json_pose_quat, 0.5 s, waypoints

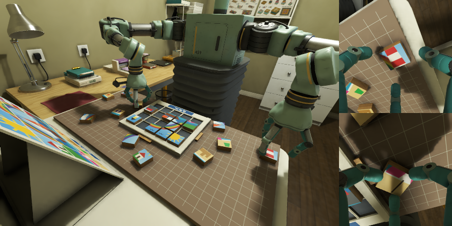R 422 -157 30, -1 -1 -100, -75 -66 2, 44, tips 0 -29 134, 28 14 134, -27 14 133. L 365 398 61, 0 -2 -100, -11 99 -2, 80, tips 0 48 147, 41 -24 146, -42 -24 147. Base. Camera 845 359 377, -68 -52 -52, -63 78 4
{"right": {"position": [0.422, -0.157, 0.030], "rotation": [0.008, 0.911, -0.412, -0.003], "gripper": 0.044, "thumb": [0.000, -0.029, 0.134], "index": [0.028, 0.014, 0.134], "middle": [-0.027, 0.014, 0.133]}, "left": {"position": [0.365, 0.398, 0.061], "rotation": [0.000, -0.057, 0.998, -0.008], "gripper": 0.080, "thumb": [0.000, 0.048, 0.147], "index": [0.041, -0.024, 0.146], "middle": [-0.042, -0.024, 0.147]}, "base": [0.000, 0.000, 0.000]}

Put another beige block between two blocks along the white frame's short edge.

{"right": {"position": [0.414, -0.099, 0.070], "rotation": [0.008, 0.944, -0.328, -0.003], "gripper": 0.029, "thumb": [0.000, -0.024, 0.132], "index": [0.015, 0.010, 0.129], "middle": [-0.016, 0.010, 0.129]}, "left": {"position": [0.365, 0.398, 0.053], "rotation": [0.000, -0.042, 0.999, -0.008], "thumb": [0.000, 0.048, 0.146], "index": [0.041, -0.024, 0.147]}, "base": [0.001, -0.001, 0.000]}
